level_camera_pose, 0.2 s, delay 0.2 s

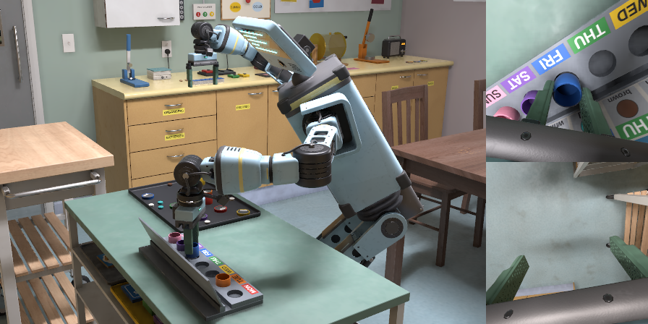R -164 367 2291, -1 100 0, -80 -1 -60, 110. L -136 648 1354, 0 100 -1, -23 -1 -97, 35. Base. Camera 702, 0 29 96, 100 0 0
R459592823499600500420499440110 L466662588500600499477499403035 B500500500

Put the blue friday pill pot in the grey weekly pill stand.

L466666589500600499477499403050
